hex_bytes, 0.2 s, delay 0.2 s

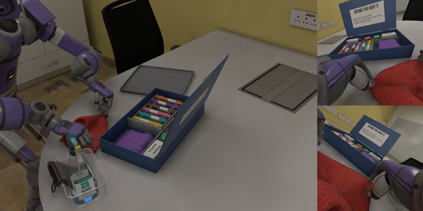R -320 825 961, 31 95 -1, 92 -30 -26, 10, tips 16 29 124, 15 66 125, 6 43 74, -10 40 66. L -276 808 1153, -8 94 -33, -99 -4 14, 0, tips 16 -39 124, 16 -55 125, 7 -45 63, -10 -43 56. Base. Camera 847, -2 56 83, 100 4 0

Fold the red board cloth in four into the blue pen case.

8007BF7F38B67FE810C987FE7F480180380D800800800800800800800800800800800800800FFF800800800800800800800800800800800800800800800
